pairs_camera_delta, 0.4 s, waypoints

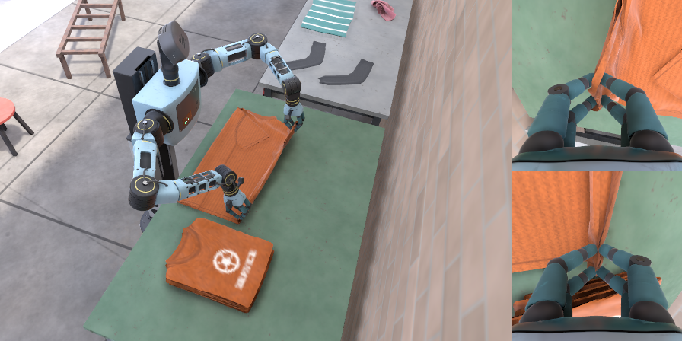R -59 175 1567, 25 70 67, 90 8 -42, 0, tips 19 -6 130, 19 10 130, -19 7 128, -19 -8 128. L 182 -204 1777, 15 69 71, -92 -16 35, 0, tips 20 7 131, 19 -6 132, -19 -4 132, -19 11 131. Base. Camera 1366, 4 -64 -76

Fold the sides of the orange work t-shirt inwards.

R: position x=+20 y=+8 z=-6 rotation rx=+0.0 ry=+0.1 rz=+0.0 grip=-1 thumb thumb_x=+0 thumb_y=+27 thumb_z=-18 index index_x=+0 index_y=-40 index_z=-31 middle middle_x=+0 middle_y=-34 middle_z=-27 ring ring_x=+0 ring_y=+35 ring_z=-27 | L: position x=+0 y=+0 z=+0 rotation rx=+0.2 ry=-0.5 rz=+0.5 grip=+1 thumb thumb_x=-1 thumb_y=-31 thumb_z=-21 index index_x=+0 index_y=+42 index_z=-37 middle middle_x=+0 middle_y=+42 middle_z=-38 ring ring_x=+0 ring_y=-44 ring_z=-34 | base forward=-17 left=+0 turn_left=+0.0
